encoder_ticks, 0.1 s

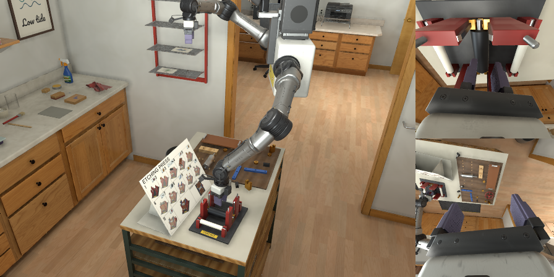R joints 122 21 -99 79 -62 98 -123, 544 -87 699, 0 0 -100, 0 -100 0, 94. L joints 49 75 -99 85 80 -40 -18, 344 562 116, 1 0 -100, -56 -83 -1, 30. Torso joints 748. Base. Camera 345 1841 1195, 4 -86 -50, -100 -5 1
3433,2291,919,2949,1348,3165,654,94,2606,2902,918,3020,2958,1594,1847,30,748,0,0,2048

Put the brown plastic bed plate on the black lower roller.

3433,2291,919,2948,1347,3165,654,94,2590,2907,911,3135,2826,1587,1941,30,748,0,0,2048
